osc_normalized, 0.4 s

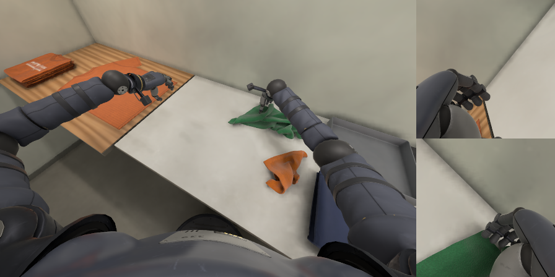R 748 -231 37, 4 -1 -100, 97 -24 4, 59, tips 15 10 125, 21 83 125, 4 84 126, -13 85 122, -28 87 109. L 638 254 171, 42 -4 -91, -73 58 -36, 55, tips 15 -12 124, 21 -81 125, 4 -82 125, -13 -82 121, -27 -84 110. Base. Head 6 54. Camera 123 7 564, 58 6 -81, 10 -100 0

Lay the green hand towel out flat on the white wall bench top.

[0.054, 0.002, -0.087, -0.007, -0.006, -0.106, -0.22, 0.000, 0.000, 0.000, 0.000, 0.000, 0.000, 0.000, 0.000, 0.000, 0.000, -0.008, 0.000, 0.000, 0.000, 0.000, 0.000, 0.000, 0.000, 0.000, 0.000, 0.000, -0.15, 0.000, 0.000, 0.000, 0.000, 0.000, 0.000, 0.000, 0.000, 0.000, 0.000, 0.000, 0.000, 0.000, 0.000, 0.000, 0.000, 0.000, 0.000, 0.000, 0.000]
